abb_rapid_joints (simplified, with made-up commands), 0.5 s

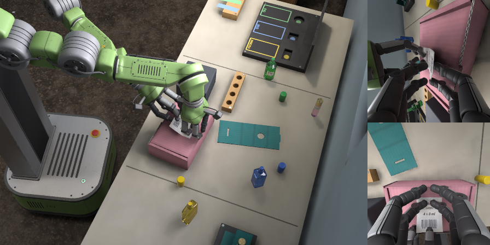R joints 0 26 45 14 28 -96 140, 647 -201 882, 8 -3 -100, -34 -94 0, 5, tips 18 -11 146, 18 11 147, -18 10 147, -18 -11 147. L joints -42 -3 37 56 -14 -47 47, 582 -158 895, 76 -30 -58, -55 19 -81, 8, tips 19 15 145, 18 -9 145, -18 -9 145, -18 9 144. Torso joints 778. Base. Camera 688 -974 2094, -6 55 -83, 99 11 0
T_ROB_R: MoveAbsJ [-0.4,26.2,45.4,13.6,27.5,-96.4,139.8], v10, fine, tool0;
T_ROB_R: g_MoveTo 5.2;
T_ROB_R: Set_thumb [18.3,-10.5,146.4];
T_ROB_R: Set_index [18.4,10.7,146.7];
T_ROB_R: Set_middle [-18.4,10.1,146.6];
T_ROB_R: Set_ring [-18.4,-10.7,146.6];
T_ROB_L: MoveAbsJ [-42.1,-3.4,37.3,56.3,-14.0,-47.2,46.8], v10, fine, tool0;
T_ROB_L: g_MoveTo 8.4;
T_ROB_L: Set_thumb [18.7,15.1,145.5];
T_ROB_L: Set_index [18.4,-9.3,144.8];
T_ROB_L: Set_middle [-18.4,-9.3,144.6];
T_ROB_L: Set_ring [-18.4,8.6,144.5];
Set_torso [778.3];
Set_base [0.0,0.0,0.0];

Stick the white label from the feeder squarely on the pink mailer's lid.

T_ROB_R: MoveAbsJ [-0.4,25.8,44.9,13.8,27.2,-95.5,139.5], v10, fine, tool0;
T_ROB_R: g_MoveTo 5.6;
T_ROB_R: Set_thumb [18.3,-10.7,146.4];
T_ROB_R: Set_index [18.4,11.0,146.4];
T_ROB_R: Set_middle [-18.4,12.2,147.7];
T_ROB_R: Set_ring [-18.4,-13.5,147.8];
T_ROB_L: MoveAbsJ [-36.4,5.1,43.3,45.5,15.7,-69.3,38.4], v100, fine, tool0;
T_ROB_L: g_MoveTo 1.7;
T_ROB_L: Set_thumb [18.7,11.9,145.0];
T_ROB_L: Set_index [18.4,-6.6,144.3];
T_ROB_L: Set_middle [-18.4,-7.2,144.7];
T_ROB_L: Set_ring [-18.4,6.2,144.6];
Set_base [0.2,0.1,0.0];
